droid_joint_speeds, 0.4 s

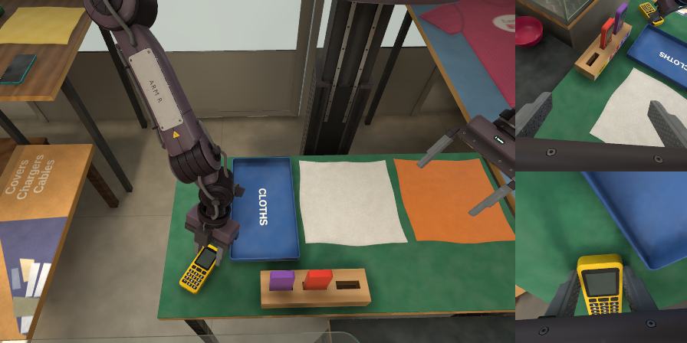R joints 31 53 -82 82 -22 -37 -60, 420 -332 798, 31 -15 -94, 42 91 0, 47. L joints 36 80 -85 132 -12 -16 54, 347 130 1030, 39 -57 -73, -82 -57 0, 110. Torso joints 926. Base. Camera 693 -198 1539, -57 -4 -82, -7 100 0

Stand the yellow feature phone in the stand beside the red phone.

[0.01, 0.10, 0.09, 0.18, -0.16, -0.04, 0.14, 0.67, 0.00, 0.00, 0.00, 0.00, 0.00, 0.00, 0.00, 0.00, 0.000, 0.000, 0.000, 0.000]
